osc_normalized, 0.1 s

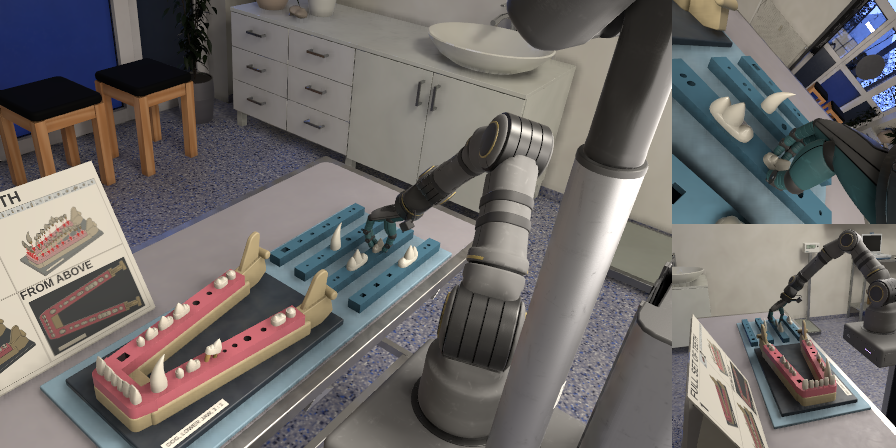R 433 -313 853, 0 0 -100, 100 0 0, 18, tips 12 24 104, 20 55 105, 5 54 105. Base. Camera -155 629 1608, 51 -67 -54, -77 -63 7

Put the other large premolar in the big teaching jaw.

[0.000, 0.000, 0.000, 0.000, 0.000, 0.000, 0.72, 0.000, 0.000, 0.000, 0.000, -0.007, 0.000, 0.000, -0.009, 0.000, 0.000, 0.000, 0.000]
